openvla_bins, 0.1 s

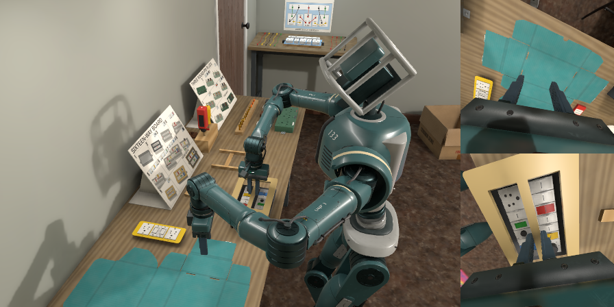R 91 147 1550, 2 84 54, -97 -12 23, 15. L -72 262 1161, 3 84 54, -10 54 -84, 53. Base. Camera 1047, -2 -85 -53

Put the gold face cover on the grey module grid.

129 129 127 128 128 128 0 128 128 128 128 128 128 121 128 128 128
